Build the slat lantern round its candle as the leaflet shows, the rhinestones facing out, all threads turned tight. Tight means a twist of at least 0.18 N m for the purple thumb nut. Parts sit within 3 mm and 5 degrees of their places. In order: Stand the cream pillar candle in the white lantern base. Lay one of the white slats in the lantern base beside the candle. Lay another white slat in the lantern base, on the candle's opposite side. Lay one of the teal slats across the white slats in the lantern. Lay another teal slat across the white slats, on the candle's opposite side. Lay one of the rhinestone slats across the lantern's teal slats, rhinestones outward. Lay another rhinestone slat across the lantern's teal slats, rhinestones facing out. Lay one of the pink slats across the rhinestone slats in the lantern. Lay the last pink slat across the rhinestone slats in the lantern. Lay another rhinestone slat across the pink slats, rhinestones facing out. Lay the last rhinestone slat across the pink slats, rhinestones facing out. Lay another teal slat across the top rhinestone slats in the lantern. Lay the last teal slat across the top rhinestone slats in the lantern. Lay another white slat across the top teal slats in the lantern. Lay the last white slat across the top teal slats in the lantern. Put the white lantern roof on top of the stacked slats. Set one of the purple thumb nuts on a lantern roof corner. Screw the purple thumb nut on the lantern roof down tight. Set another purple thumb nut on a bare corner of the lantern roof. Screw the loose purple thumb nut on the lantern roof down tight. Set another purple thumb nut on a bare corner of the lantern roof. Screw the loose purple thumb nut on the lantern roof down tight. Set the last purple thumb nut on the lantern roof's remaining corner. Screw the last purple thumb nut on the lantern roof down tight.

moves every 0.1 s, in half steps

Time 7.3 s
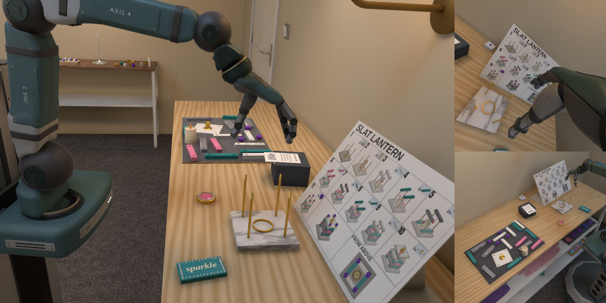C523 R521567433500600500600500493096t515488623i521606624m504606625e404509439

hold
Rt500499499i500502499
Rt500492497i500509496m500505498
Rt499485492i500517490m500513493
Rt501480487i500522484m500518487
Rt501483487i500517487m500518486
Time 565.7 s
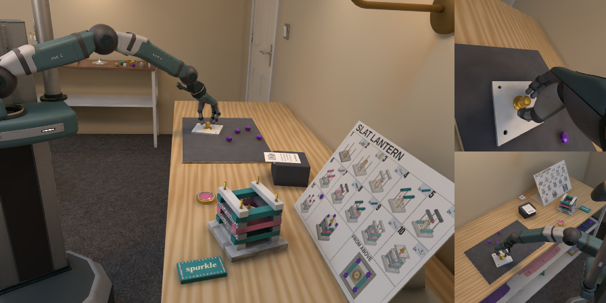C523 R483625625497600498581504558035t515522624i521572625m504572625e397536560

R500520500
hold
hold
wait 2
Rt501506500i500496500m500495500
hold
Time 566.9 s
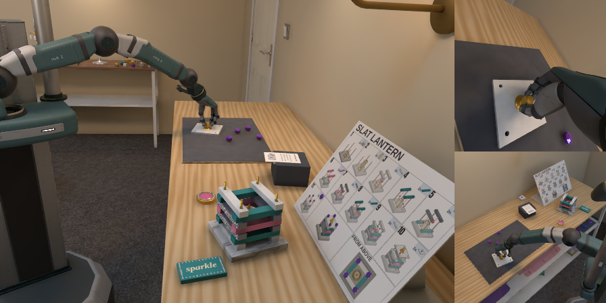C523 R484626625497600498581504558017t515531624i521565625m504563626e398537560

Rt500504500i500496500m500497500
Rt500501499i501500500m500499499
Rt501509497i500496499m500497498
Rt501516494i500491497m500494497
Rt502521493i499488496m500492497
Rt501516495i499490497m500494498
Rt501513496i499492497
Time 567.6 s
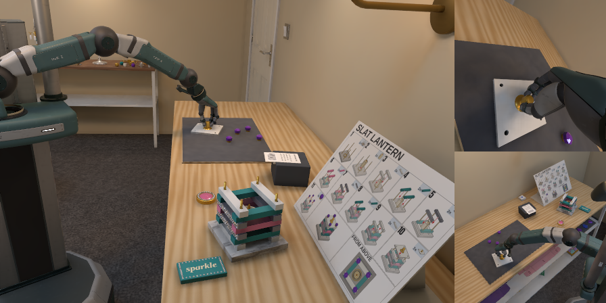C523 R484626625497600498581504558013t516534624i521563625m504561625e398537560

hold
hold
R505476489500502500500i500492498
R510454473500506500500
R519454440500510500500t501514496i500491498
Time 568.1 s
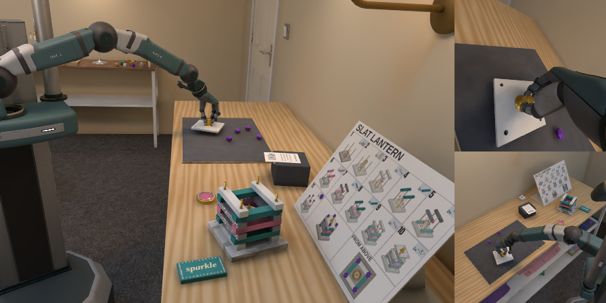C523 R485621621497600498583503556013t516534624i521563625m504561626e397534558

R530468408500514500500i499491497
R535480387500518500500t501515495i499490497m501493497
R534484375500520500500t501517494i499489496
R529486369500520500500t501518493i499488496m501492497
R527488365500520500500
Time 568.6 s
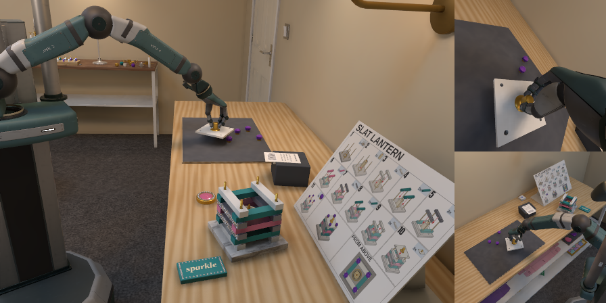C523 R493616590497600499591503540013t516534624i521563625m504561626e399522545

R521488364500520500500
R514488365498520501500
R509488364498522501500
R503488363500522500500
R497486362500522500500
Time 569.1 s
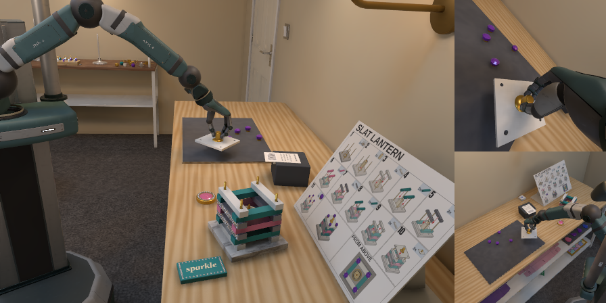C523 R496613554497600500598503521013t516534624i521563625m504561626e398512529

R491486364498522501500
R487488372498520501500
R483490380498518501500
R482490395500518500500
R483490414500514500500
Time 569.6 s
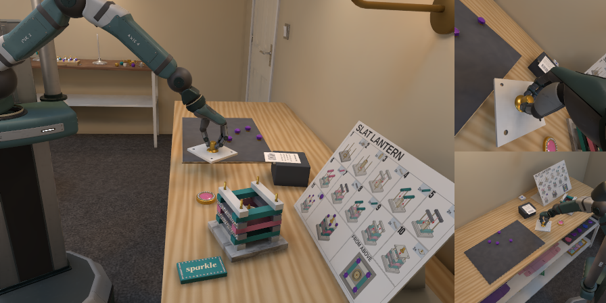C523 R492610523497600501600503503013t516534624i521563625m504561626e394505516

R490494448498508501500
hold
hold
hold
hold
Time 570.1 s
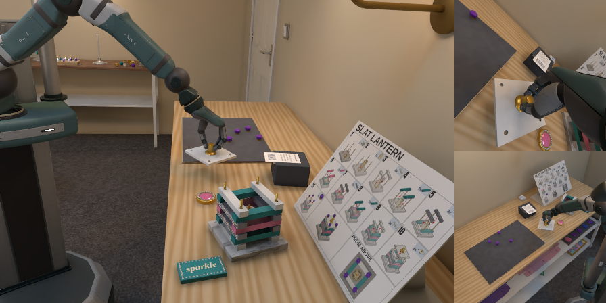C523 R491610519496600500600504501013t516534624i521563625m504561626e393504514

hold
B505500495
B517500483
B532499467
R501502492 B542498456
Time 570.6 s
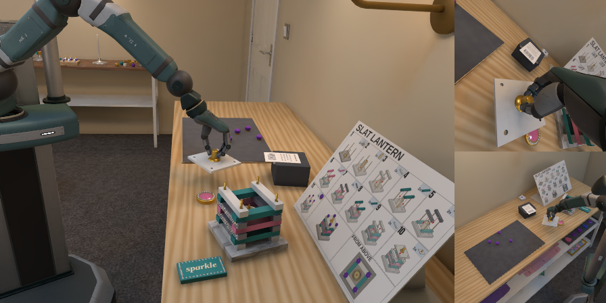C523 R496610500496600500600504495013t516534624i521563625m504561626e397504504

B544498455
R498498501 B535499466
B519499482
R497496507
R497496507499500498500
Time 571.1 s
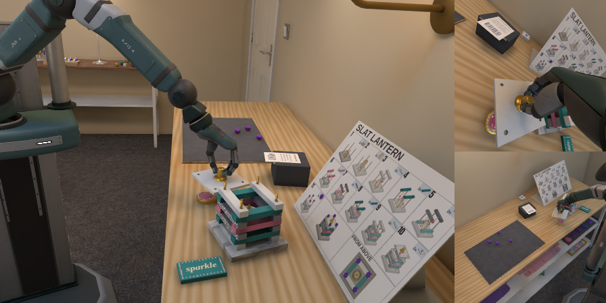C523 R500610475496600501599504486013t516534624i521563625m504561626e402504485

hold
hold
hold
hold
R500468500
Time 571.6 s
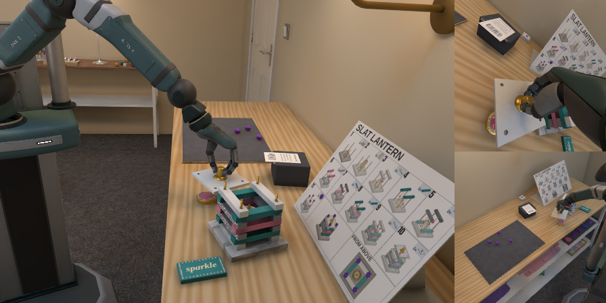C523 R500609476496600501599504486013t516534624i521563625m504561626e402504485

R501438494
R507416478499504498500
R519416454499508498500t500517494m501492496
R536442420499512498500
R547470393499514498500
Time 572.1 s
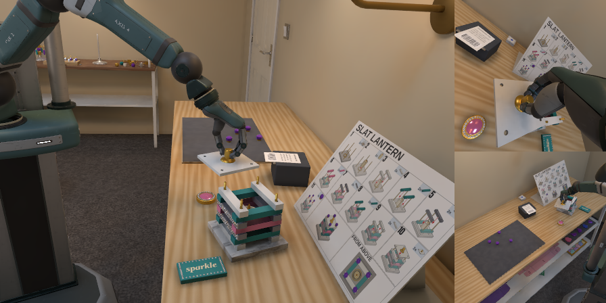C523 R505591463498600500598502480013t516534624i521563625m504561625e398500482

R548484385499514498500
R544482393498514497500
R537480407498512497500
R530482422498508497500
R521498446498506497500
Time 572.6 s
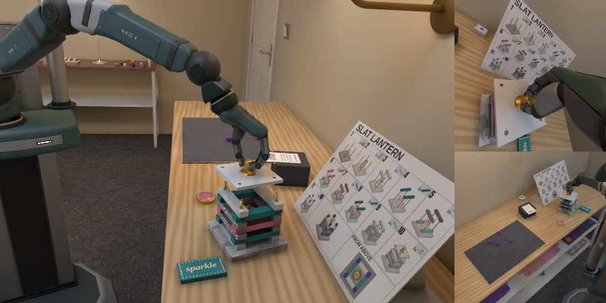C523 R516587438499600499595500470013t516534624i521563625m504561625e406512472

R511514470
R504512485
hold
R499500498
hold
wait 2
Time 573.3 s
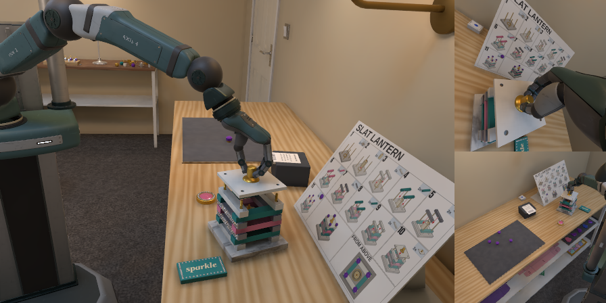C523 R517589435500600498595499469013t516534624i521563625m504561625e408515470

R500508500501502502500
R500516500
R500516500
R500508500
R500506500
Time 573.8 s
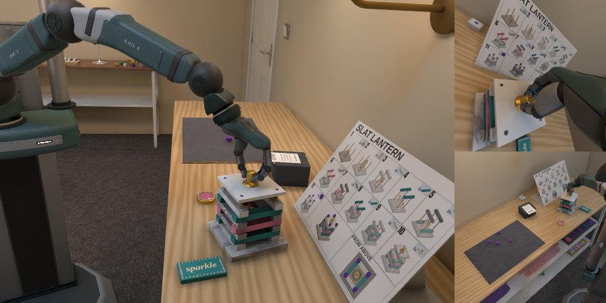C523 R517592435499600499595500468013t516534624i521563625m504561625e408516470

R500508500
R500508500
R500506500
hold
hold
R497500500
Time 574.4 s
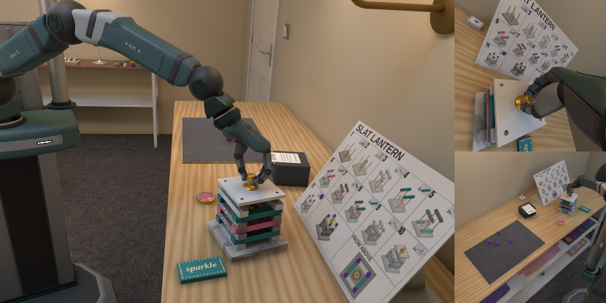C523 R517594435499600499595500468013t516534624i521563625m504561625e409517469

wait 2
R500498500
hold
R500506500
R500520500502502499500
R500522500
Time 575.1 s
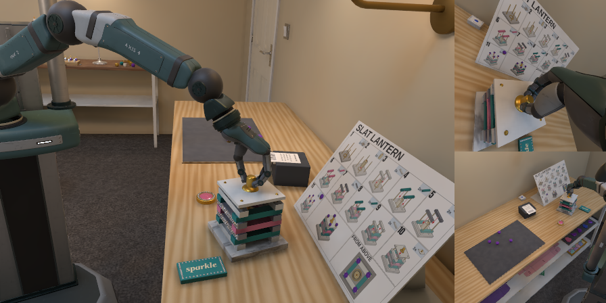C523 R517596435500600500595500468013t516534624i521563625m504561625e409517469

R500512500500500500500
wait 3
Rt500513496i499490497m500494497
Rt500504499i500497499m500498499
Rt500499500i500501500m500501500
Rt500497500i500503500m500503500
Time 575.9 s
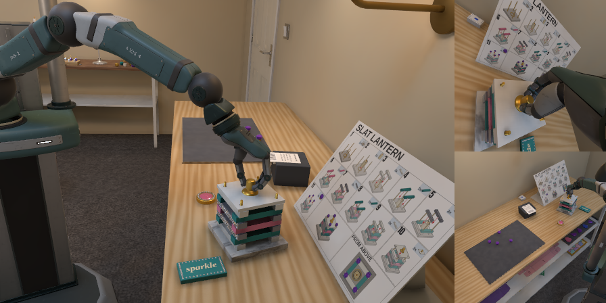C523 R517598435500600500595500468016t516532624i521564625m504562626e410518469

Rt500495500i500505500m500505500
Rt500489500i500511500m500512500
Ri500508500m500509500
Rt500494500i500503500
Rm500501500
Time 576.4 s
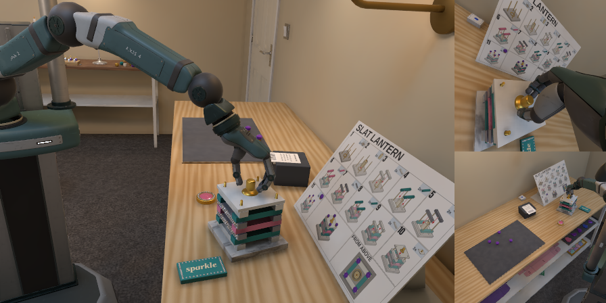C523 R517598435500600500595500468036t515521624i521572625m504573625e410518469

hold
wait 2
R501478512500498500500t500498500i500502500m500501500
R501460529500496500500
R501470563500490500500
R501496595500486500500m500501500
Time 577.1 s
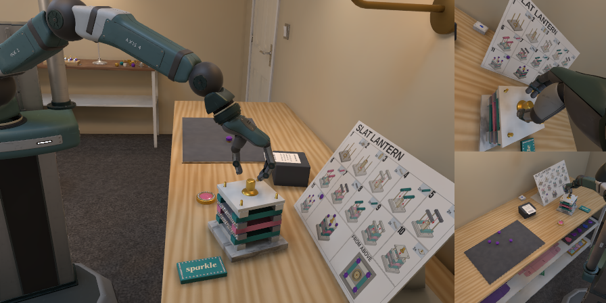C523 R518592442500600500596500471039t515520624i521574625m504574625e408514472

R500512618500482500500
R498518629500480500500
R492522633500480500500
R486524633500480500500
R479524633500480500500
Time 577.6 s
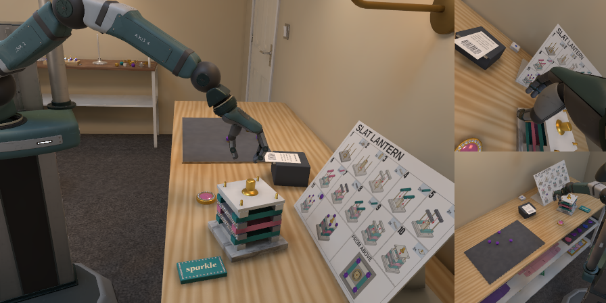C523 R516597475500600499599500489040t515519624i521574625m504574626e407509485

R476522632500480500500
R471522631501480502500
R465524630501480502500
R458524628500478500500
R453524624500478500500
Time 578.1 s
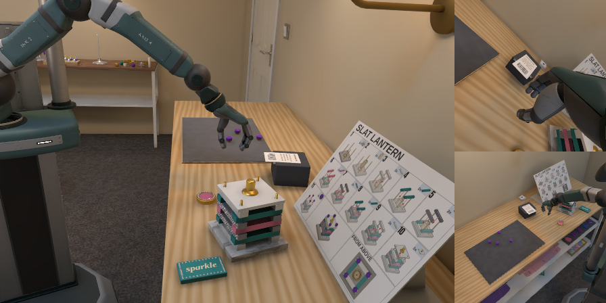C523 R508604510500600499600500509040t515519624i521574625m504574626e404505498

R451522618500480500500
R452520608501482502500
R456518593501484502500
R461516577500486500500
R475510545
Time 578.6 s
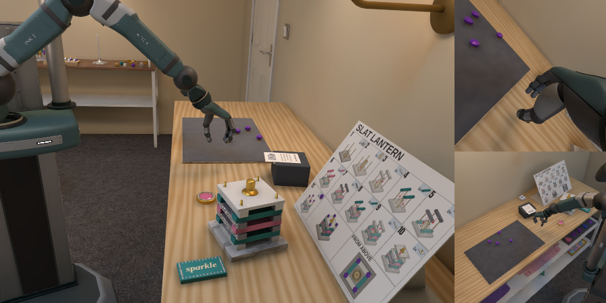C523 R496609536500600499597500525040t515519624i521574625m504574626e400503508

R490502517
R498498504500500500500
hold
B501500500
B507500506
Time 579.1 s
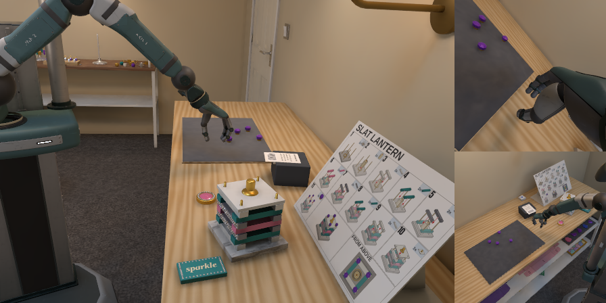C523 R494610538500600499596500526040t515519624i521574625m504574626e400503509

B518500518
B531501534
R500502500 B543502551
R500502503500500500500 B553504560
R501500502 B560505566
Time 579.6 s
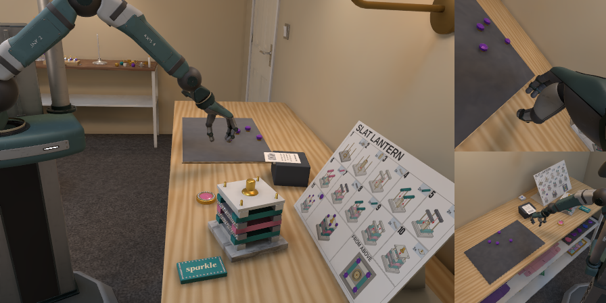C523 R499610539500600499593500536040t515519624i521574625m504574626e409503500

B563505566
R500500500 B563506564
B561506562
B555505554
B547504543
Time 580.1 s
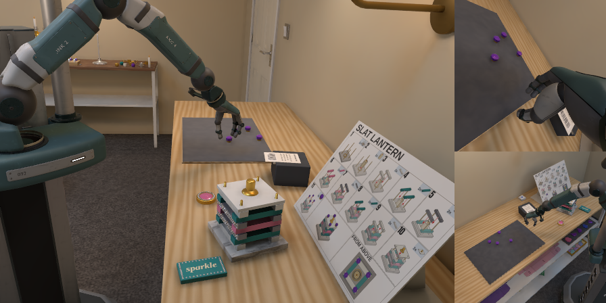C523 R505610548500600500582500557040t515519624i521574625m504574626e426503490

B536504532
B524503520
R500500500 B511502506
R500498497
hold
